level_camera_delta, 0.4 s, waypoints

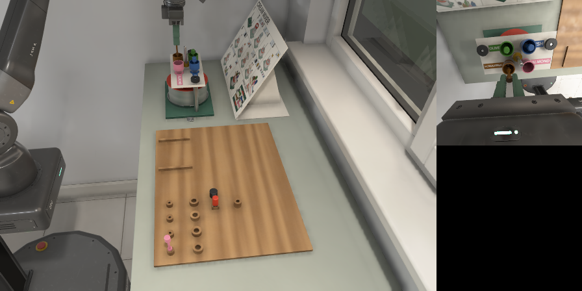R -139 551 1167, -4 100 -3, 12 -2 -99, 13. Base. Camera 773, 0 66 75, 100 0 0

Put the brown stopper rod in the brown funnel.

R500530500500500500496 B500500500
